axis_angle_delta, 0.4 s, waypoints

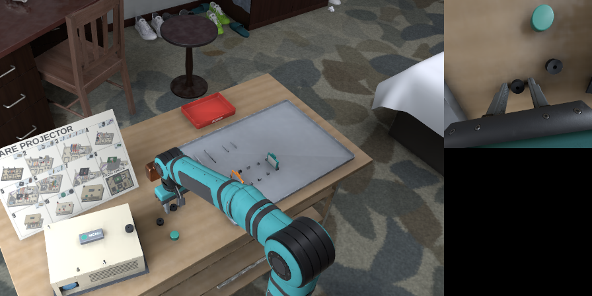R 559 -173 16, 0 0 -100, 33 94 0, 39. Camera -11 498 1216, 35 -60 -72, -83 -55 6

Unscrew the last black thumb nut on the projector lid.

position: 0.0 0.6 4.3; rotation: 0.01 0.03 -1.00 4.5
